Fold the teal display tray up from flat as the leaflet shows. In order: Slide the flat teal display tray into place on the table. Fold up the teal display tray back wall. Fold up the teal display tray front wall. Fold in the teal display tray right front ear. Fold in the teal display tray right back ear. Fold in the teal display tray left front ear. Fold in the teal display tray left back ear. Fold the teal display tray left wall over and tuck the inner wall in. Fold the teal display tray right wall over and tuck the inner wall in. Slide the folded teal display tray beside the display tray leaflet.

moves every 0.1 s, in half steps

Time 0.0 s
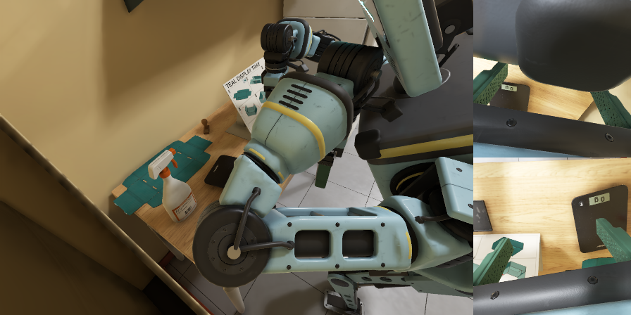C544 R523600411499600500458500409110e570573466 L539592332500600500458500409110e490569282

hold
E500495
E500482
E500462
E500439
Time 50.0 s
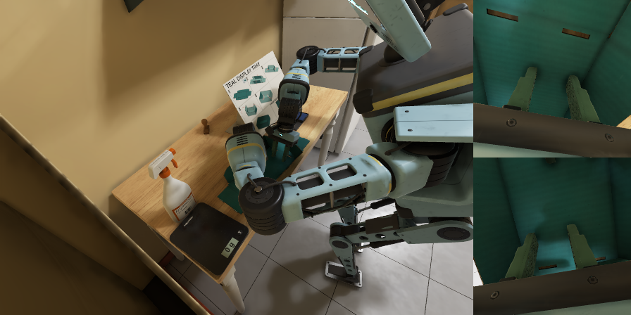C544 R525659408480595478425500566040e569595491 L502664397514598515426500568040e503600314

R502530498485500512500
R498530500 L500526498
R498532500 L502502500
L501476496498498498483
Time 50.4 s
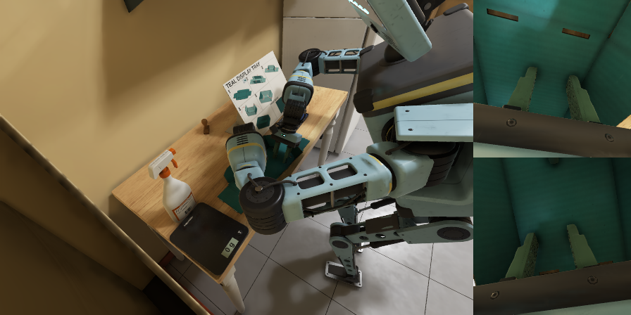C544 R526662407472591469425500566040e572598494 L502664397513598515426500568040e503600314

L505448477492488501500
L509432455484480504475
L509440440480476504500e502454469
L504450435478474503491
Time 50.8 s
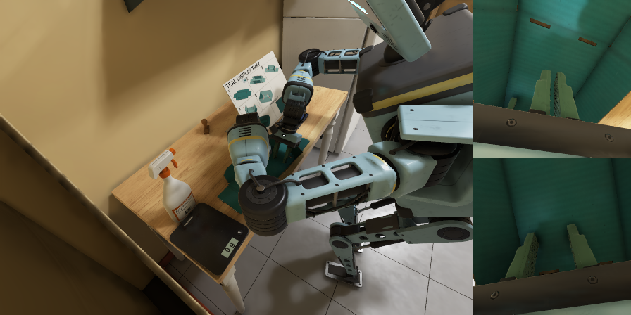C544 R526662407472591469425500566040e572598494 L504651389510599507418504557007e503592309

L503462427478472503500
L502476419478472503500
L504490415478474503500
L508500414478474503500
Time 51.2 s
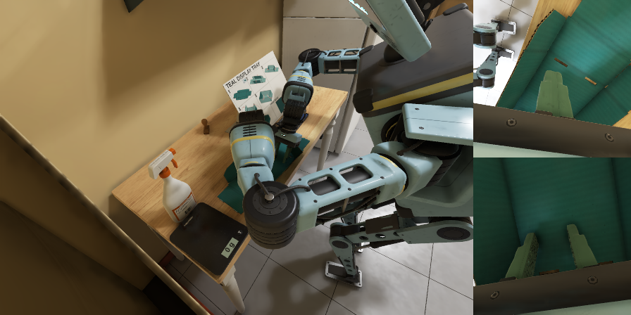C544 R526662407472591469425500566040e572598494 L505645372507600493408509538000e506587299

L510504414478474503500
L512506414478474503500e521492455
L519520421478474503500e519498461
L524534435480474502500e515506474
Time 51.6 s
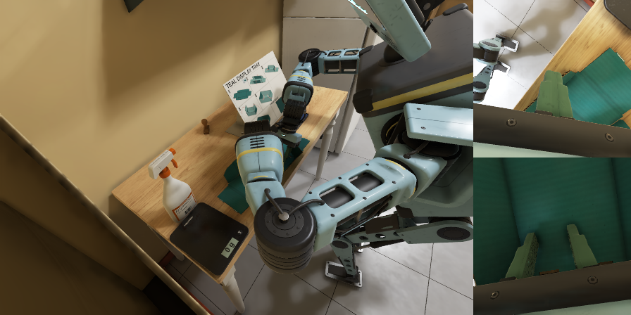C544 R526662407472591469425500566040e572598494 L508646356507598480403511520000e510587289

L517526462486484500500e507508489
L504510487
hold
L496502500500500500500
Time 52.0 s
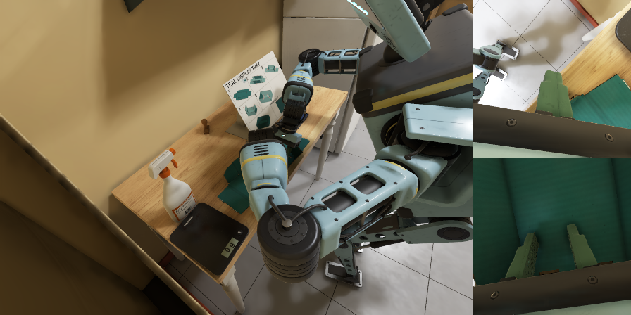C544 R526662407472591469425500566040e572598494 L512650349509596473401512510000e511588287

L496510502
L495548507500498500500
L490580515502496502500
L462562537515498504500
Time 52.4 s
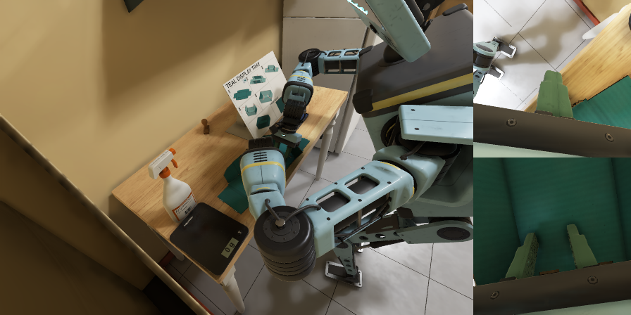C544 R526662407472591469425500566040e572598494 L510661351508596475401510508000e510592289

L435520562527498509500
L432490587536498512500e490494519
L450480599534498512500
L484486601521496508500
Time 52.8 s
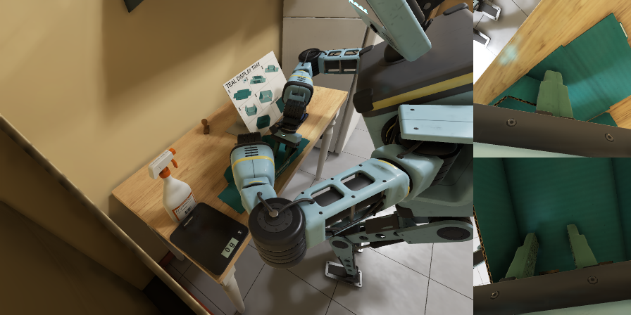C544 R526662407472591469425500566040e572598494 L498659370500600498400501508000e508592294

L521502592508496503500
L553516570502496502500
L568524542500494500500
L551520518e495508525
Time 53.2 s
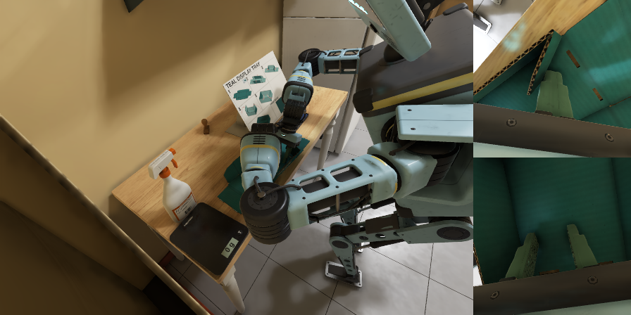C544 R526662407472591469425500566040e572598494 L510662383500600500400500504000e504596307

L519506508500494500500
L484468516503484506500
L457434523507474509500
L432426522507470511500
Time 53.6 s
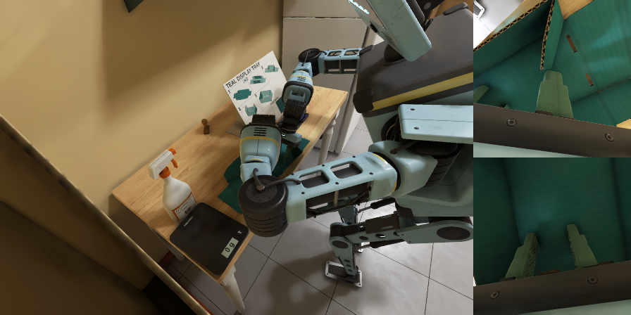C544 R526662407472591469425500566040e572598494 L507655386495600502400495493000e503593309

L417440514507470511500
L405462512508470513500e498478502
L397484511508470513500e497488510
L393498513508470513500e496496517
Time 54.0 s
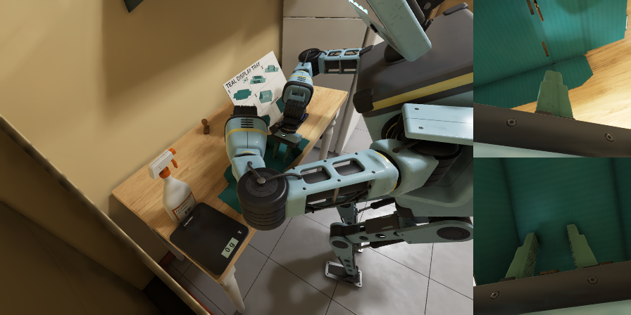C544 R526662407472591469425500566040e572598494 L488646389485599505405487470000e503588310

L393504513508470513500
L396516519508470513500
L408536521508472513500
L445570515505484509500
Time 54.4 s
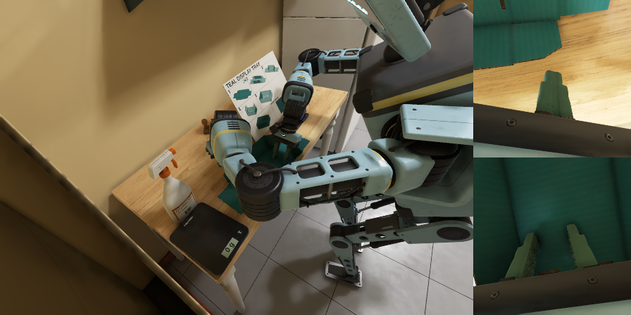C544 R526662407472591469425500566040e572598494 L465651393474596506417481448000e502591316

L488592497502494502500e503538506
L532568466498498486500e505522477
L563524442494498470500
L586494447492500465500
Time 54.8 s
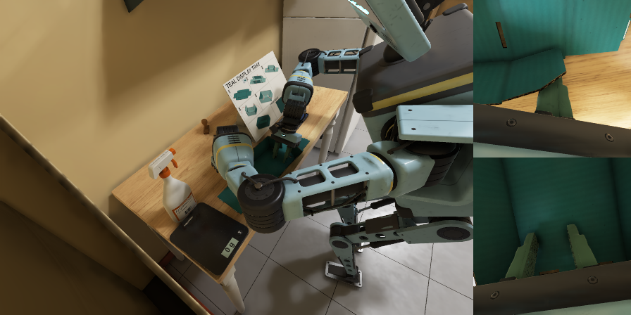C544 R526662407472591469425500566040e572598494 L474661385487599503416491446000e503595312

L595484470492500467500
L591490505495500478500
L581504534497500490500e495500525
L556518566
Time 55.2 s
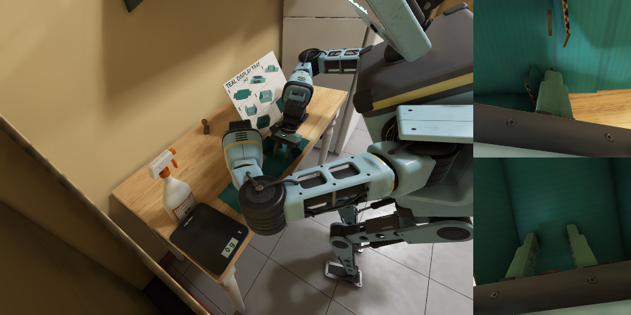C544 R526662407472591469425500566040e572598494 L491659386500600500416500446000e503595311

L530524583
L511520561
L503506524
L507472489502494500500
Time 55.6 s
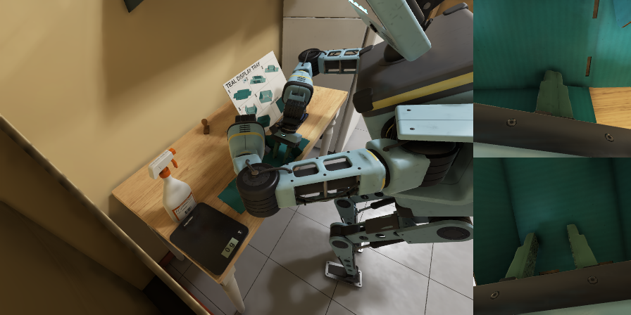C544 R526662407472591469425500566040e572598494 L496662398500600499416500446000e502598323

L518442468502488498527
L512432452502486498500
L499440442502486498540e507466439
L478456436502486498538e510470436
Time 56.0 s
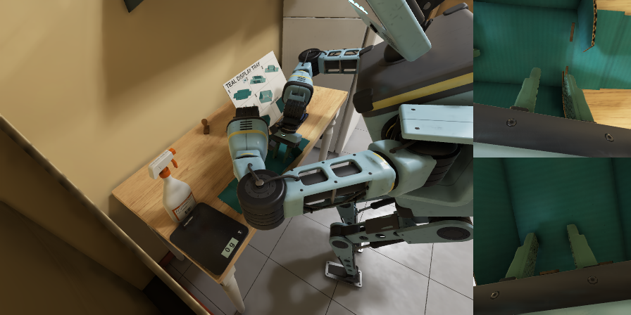C544 R526662407472591469425500566040e572598494 L498647388501600501422501437038e503592312

L460474432500488498540
L447490430500488496537
L443498430502486496540
L442514435502486498535
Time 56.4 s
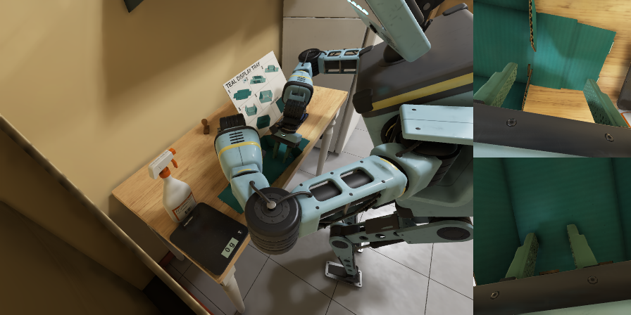C544 R526662407472591469425500566040e572598494 L489645374503600502428503431088e506590299

L445526442502486500500
L463522464
hold
L496502500
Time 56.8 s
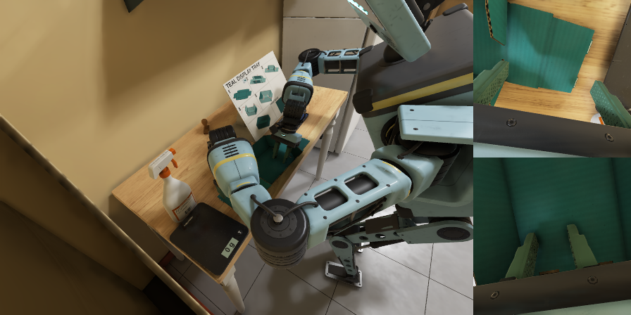C544 R526662407472591469425500566040e572598494 L481648366502600503432504426109e508591293

hold
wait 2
L496504500
L494504501
hold
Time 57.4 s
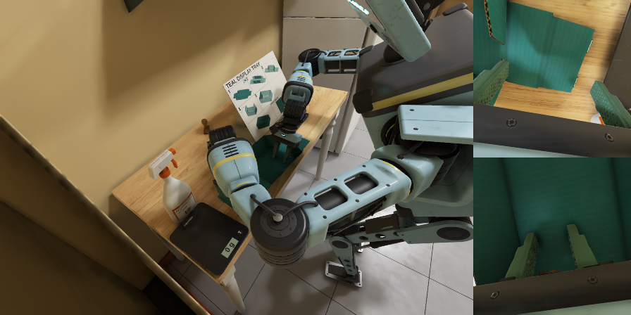C544 R526662407472591469425500566040e572598494 L481649366502600503432504427109e508591294

hold
hold
L493550495e500512502
L491590493e502526502
L491584495
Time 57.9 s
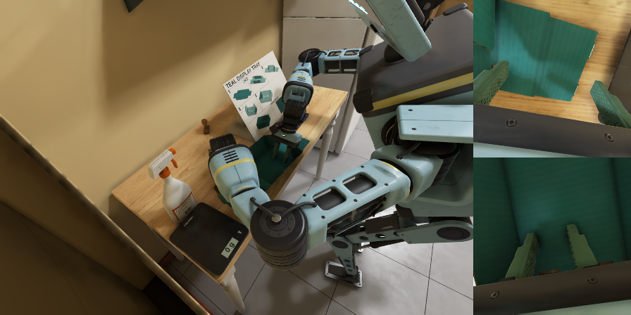C544 R526662407472591469425500566040e572598494 L480658365503600503432504427109e509594294

L494552499500498500495
L498536500
L500528504500500500494
L503528506
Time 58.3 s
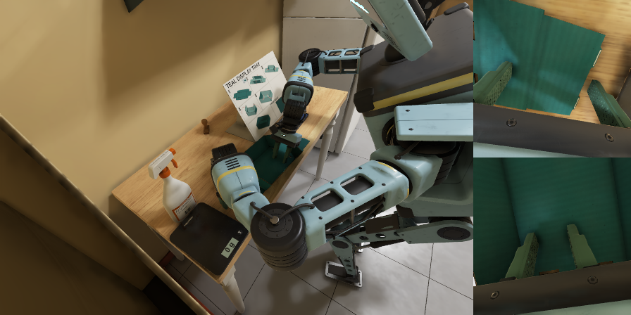C544 R526662407472591469425500566040e572598494 L480665365501600502433502426100e509597295

L507528509502502496494
hold
hold
hold
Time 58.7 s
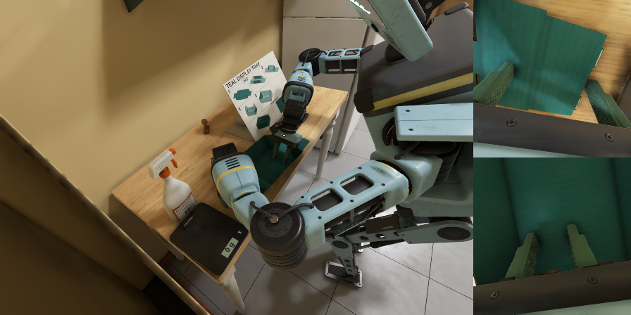C544 R526662407472591469425500566040e572598494 L480665365501600501433502426096e508597295

L502520504502500498494
L500514500
L498514498502500498496
L496514499500500498494
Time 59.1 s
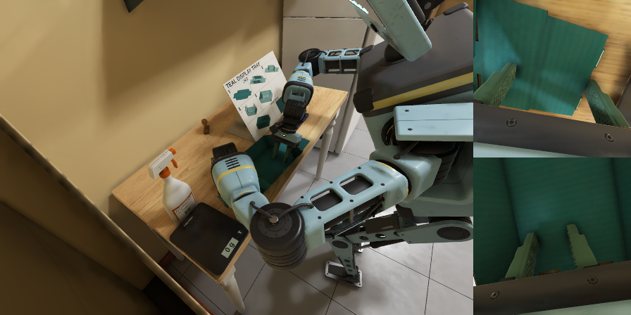C544 R526662407472591469425500566040e572598494 L480665365502600502433502426090e509597295

L498520500498500500500
L498524500497502504494
L498520500485500512500
L500514500472500522500
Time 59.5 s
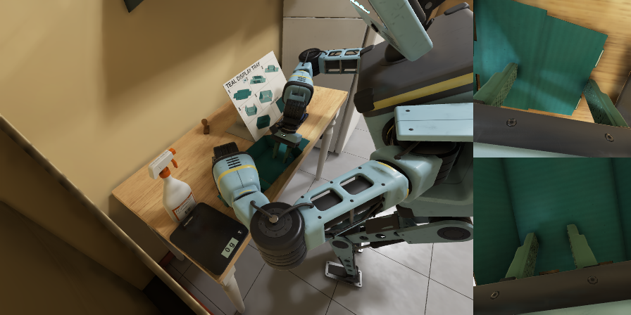C544 R526662407472591469425500566040e572598494 L480664365498600499433498426088e508597296

L500510500467500528500
L502508502465500528500
L504510502467500526504e482494551
L504510503469500524500
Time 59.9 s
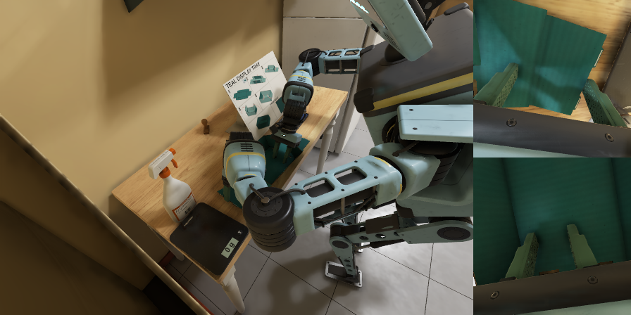C544 R526662407472591469425500566040e572598494 L481661366479595478436470429085e505594304

L504512503472500522504
L504514501478500517508
L500520498493500505500
L497520494505500491506
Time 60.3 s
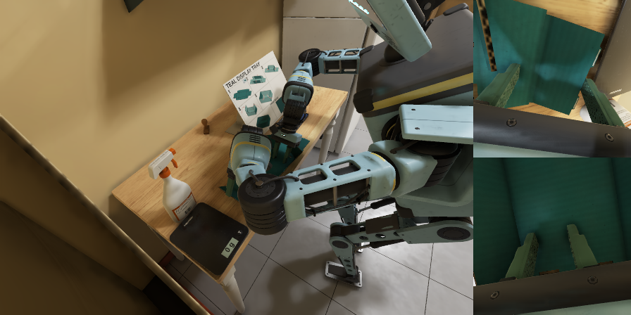C544 R526662407472591469425500566040e572598494 L481659367468589466441453434082e503593310

L495506493516500482500
L497488494520500479500
L498484496514500486500
hold
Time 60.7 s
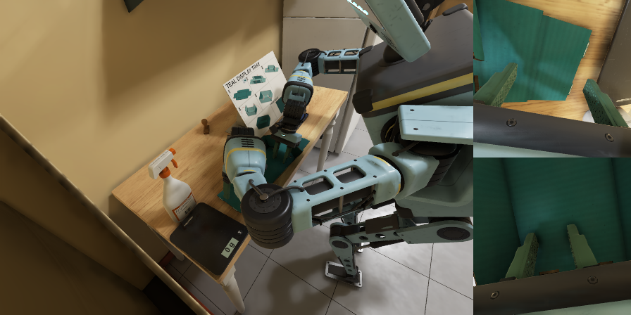C544 R526662407472591469425500566040e572598494 L481657366480595478436470429088e505593303

hold
hold
L495500495513500488504
L493500491523500477500
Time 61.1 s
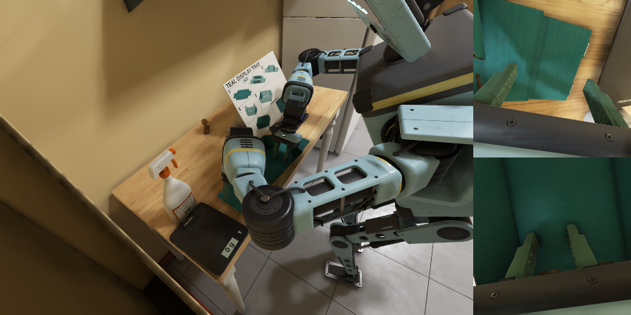C544 R526662407472591469425500566040e572598494 L481657366481596479435472429088e505593301

L493514491529500474500
L496528499529500474500e516514466
L499532504529500474500e513512474
L501526508527500477500
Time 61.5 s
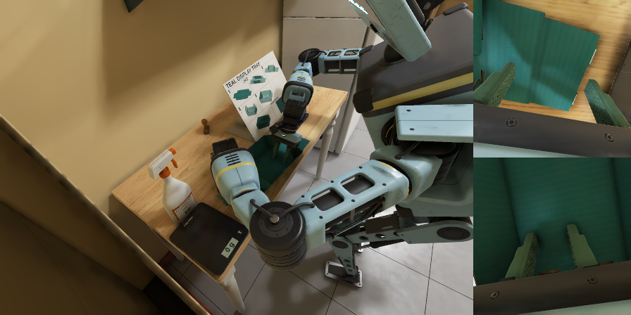C544 R526662407472591469425500566040e572598494 L480661365503600502433504426092e509595294

L507516511516500484500
L512504517
L512492517
L514480518
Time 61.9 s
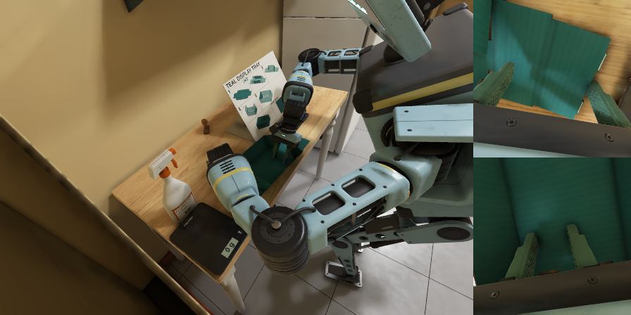C544 R526662407472591469425500566040e572598494 L481662366509599509434512426095e509596293

L519474522
L523472527
L530476535502502498506
L537482542500502500500
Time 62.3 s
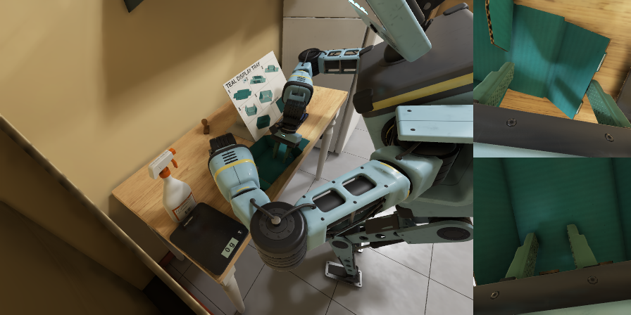C544 R526662407472591469425500566040e572598494 L484654369507599508433510426093e508594294

L544492549495500505500
L547500553493500505500
L540510545494500503514e485498542
L526512533498500502478
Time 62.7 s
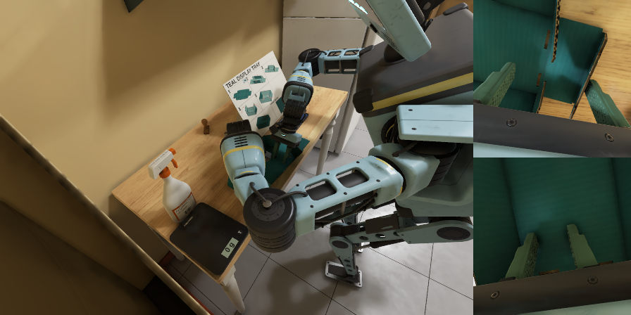C544 R526662407472591469425500566040e572598494 L494653380504600503433505426092e505593302

L501486512497500504500
L479460493493500505460
L458464467498500500460
R498526502 L443484443505500495460
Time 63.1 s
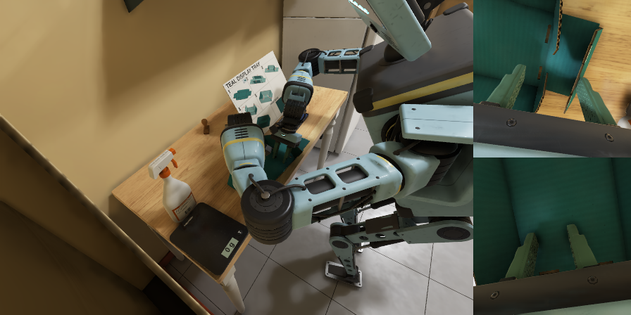C544 R526662407472591469425500566040e572598494 L491648378501600501433501426061e505590303

R498504502 L430500426507500493460
R499476504503500496534e494474499 L426506424507500495466
R498448520513500488500 L431518426504500498500e517502462
R503432538522500479540 L440534435502500498500e513504474
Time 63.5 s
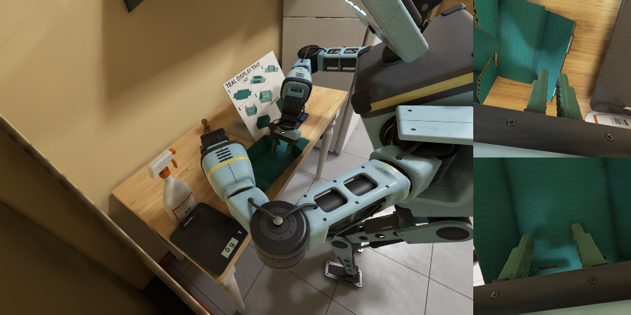C544 R526656409476593473425500567058e571592494 L476649362505600505433507426012e509591292

R505428544527498475540 L467562464505500495500e508518487
R511434543529498474537 L493582493507500495500e504530498
R528458547527498475500 L503558506506500497500
R541486553525500477500
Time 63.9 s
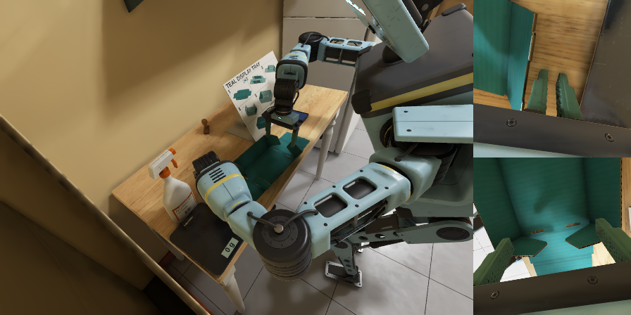C544 R529644419494599492425500566109e569579491 L472663357508599509433512427012e510596290

R529504537516500486500
R512516513507500493500 L500500500
R502522502
R500524500500500500487
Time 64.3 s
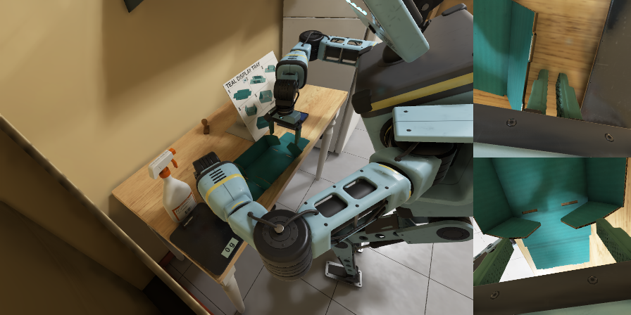C544 R533645423500600500425500566109e569579491 L472663358508599509433512427012e510596290

R500520500500500500500
R500520500500500498475
R500522500
R500520500
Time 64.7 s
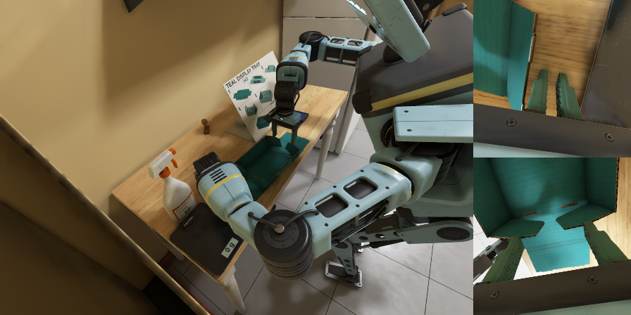C544 R533647423499600500425499566079e569580491 L472663358508599509433512427012e510596290

R500520500
hold
hold
R498522498500500496497 L526502533509500491500
R496524497 L552498560518500482500
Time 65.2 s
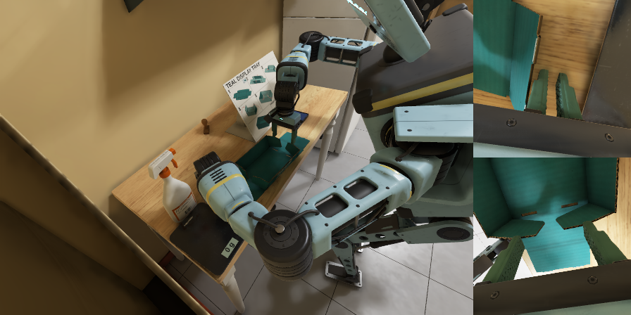C544 R533647423499600500425500566075e568580491 L474663360511599512434516427012e510596291

R496524497500500498497 L545480551514500484503
R498526500 L526460529507500493508
R500526500500500498497 L519450522500500500500
R500526502 L521452524496500502511
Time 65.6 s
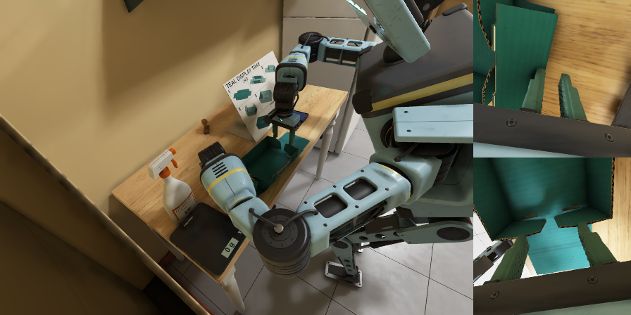C544 R532647422499600500425500566065e568580491 L482655368516597518435524428019e510595292

R500526502500500498497 L526458529495500505500
L528468533497500504515e492482515
R500526502502500498497 L525478537507498511500e498486502
R500528502 L521488540516496518513
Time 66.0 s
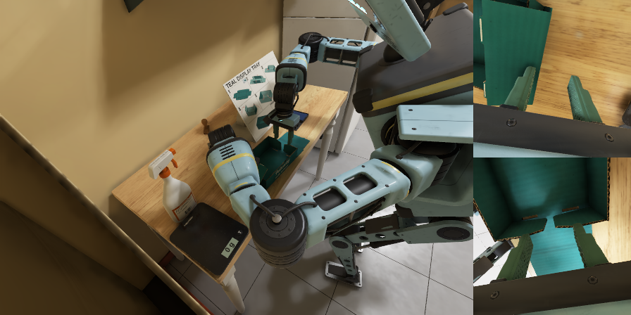C544 R532648422499600499425500566054e568581490 L487647375511598518434521427044e508592294

R500526502502500498497 L517500536521494522500
R500528500 L514506535523494519500
R500526500500500498497 L509506521515496510500
hold
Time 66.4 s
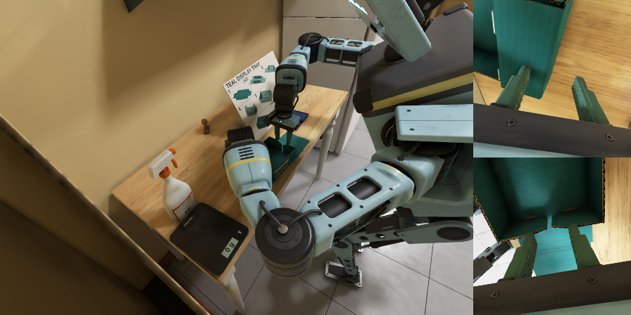C544 R532649422499600500425500566042e568581490 L491647382497595532434522428056e510594290

R500524500
R500526500
hold
hold
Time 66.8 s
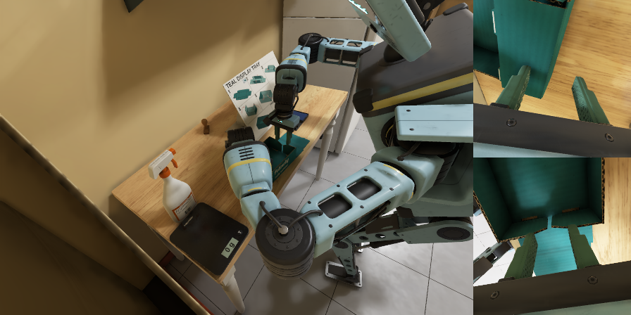C544 R532649422499600499425500566042e568581490 L491647382497595532434523428056e510594290

R502522502501500496497 L502512516504496516497
R502520502 L507524527510492529490
R502518502 L507532527510494535500
R502518502500500498500 L501536522511494537490
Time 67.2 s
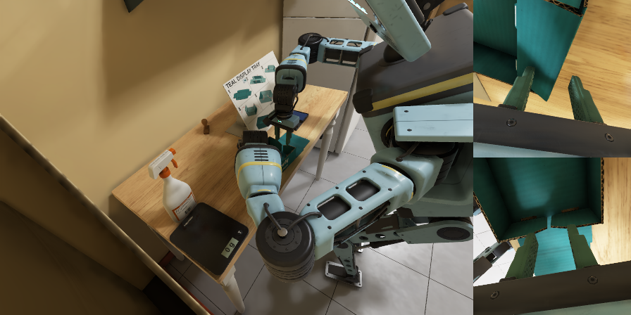C544 R532649422499600500425499566040e568581490 L492650386480591537434515427046e511596289

L494538517511496539500
L489534507511496539484
L488528503513498537500
R504518500 L488522501514498535483
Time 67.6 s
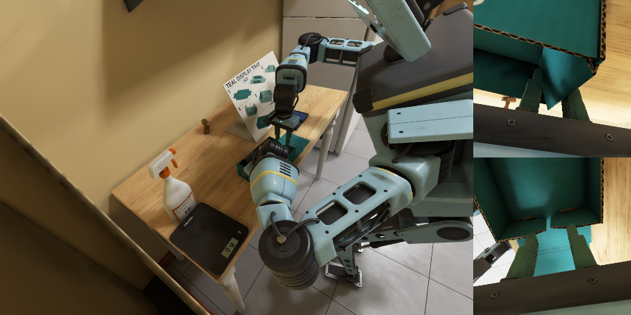C544 R531649422498600501425498566039e568581490 L491655388455577544433503426023e513603288

L484518502516498532500e516530486
L484510504516500528500e513522492
L487510506508498519500
hold
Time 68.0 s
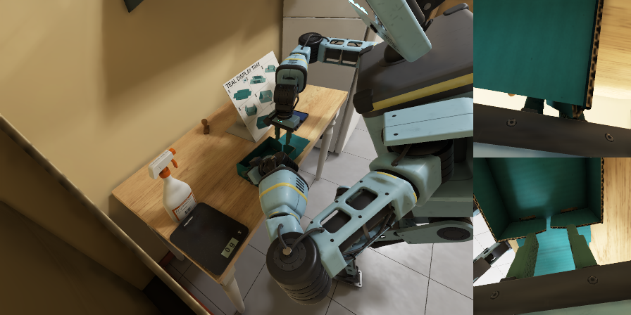C544 R531649422498600501425498566039e568581490 L490655388443563553431498428016e516606284

L488512503
L488512503500494504500
hold
hold
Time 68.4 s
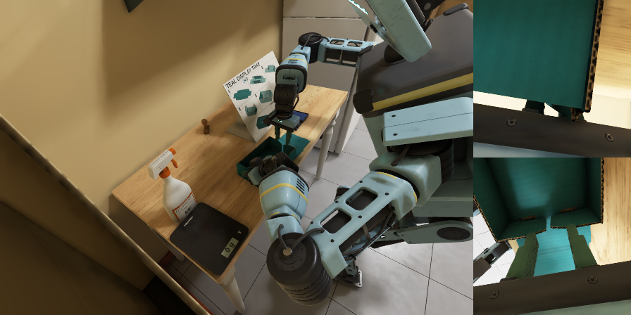C544 R531649422498600501425498566039e568581490 L490656388443563553431498427015e516607284

hold
hold
L491510505
hold
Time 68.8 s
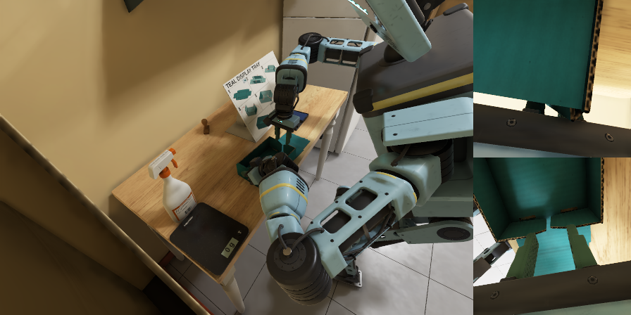C544 R531649422498600501425498566039e568581490 L490656388442563552431498427014e516607284

L491510505
hold
hold
hold
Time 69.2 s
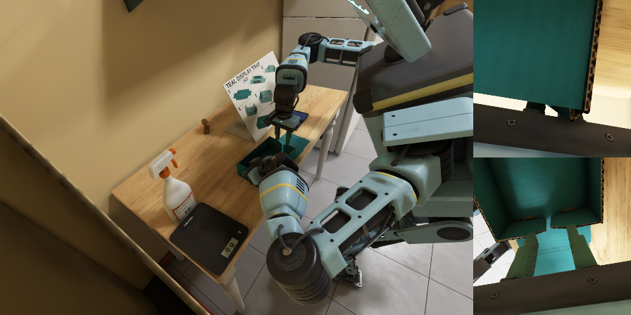C544 R531649422498600501425498566039e568581490 L490656388442563552432498427014e516607284

hold
hold
hold
hold
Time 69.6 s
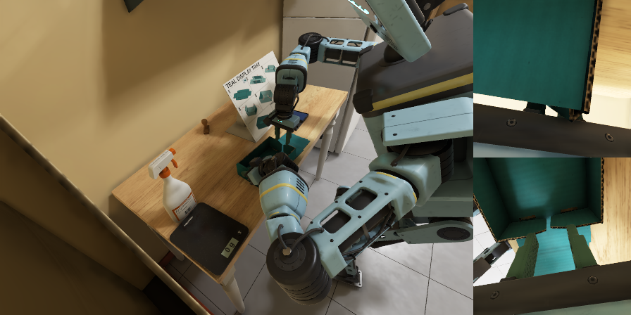C544 R531649422498600501425498566039e568581490 L490656388442563552432498427013e516607284

hold
hold
hold
hold
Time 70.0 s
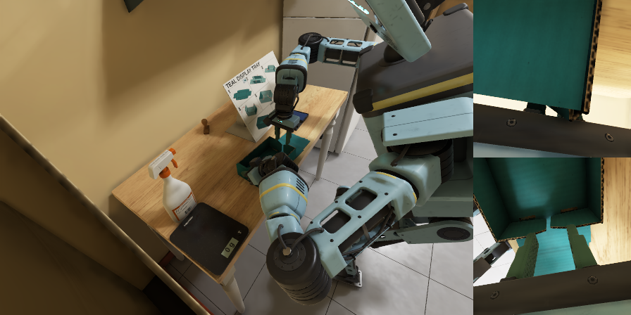C544 R531649422498600501425498566039e568581490 L490656388442563552432498427013e516607284

hold
hold
hold
hold
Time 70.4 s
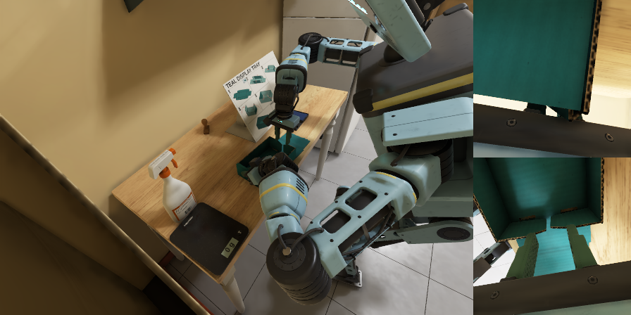C544 R531649422498600501425498566039e568581490 L490656388442563552432498427013e516607284

hold
hold
L493506507
L493504507
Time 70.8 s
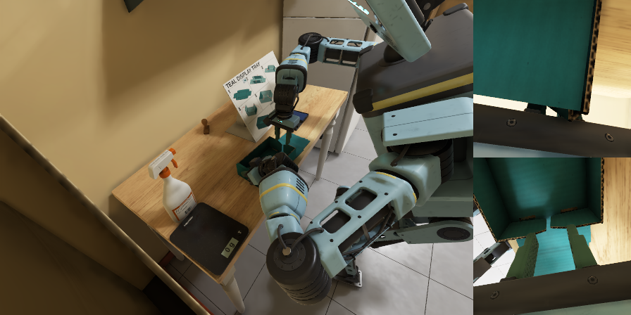C544 R531649422498600501425498566039e568581490 L490656388442563552432497427012e516607284

L493502507
hold
L495502505
hold
